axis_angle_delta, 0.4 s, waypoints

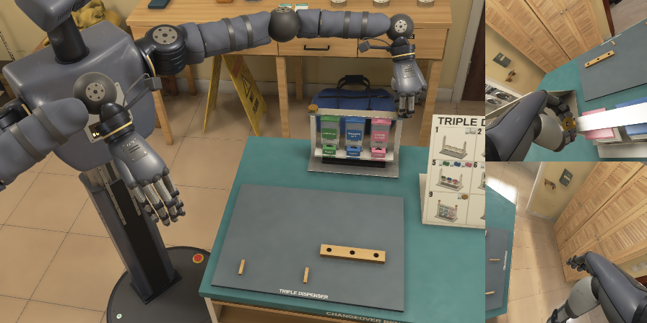R 483 -60 445, 0 0 -100, 100 0 0, 96, tips 15 -12 123, 21 106 124, 4 106 125, -13 107 122, -28 104 102. L 488 673 213, 0 1 -100, -84 54 1, 19, tips 17 -30 124, 24 -63 125, 6 -65 125, -10 -42 56, -22 -42 51. Base. Camera 1115 -275 1123, -60 39 -70, 63 77 -12

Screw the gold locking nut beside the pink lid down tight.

right position: 0.1 0.1 0.1; rotation: -0.46 0.85 0.26 0.1
left position: 0.1 0.1 0.1; rotation: -0.06 -0.04 -1.00 5.6; gripper: 2.5; thumb: 0.0 0.4 0.0; index: 0.0 -0.3 0.0; middle: 0.0 -0.4 0.0; ring: 0.0 0.1 -0.1; little: 0.1 0.1 0.1
base: 0.0 0.0 0.0
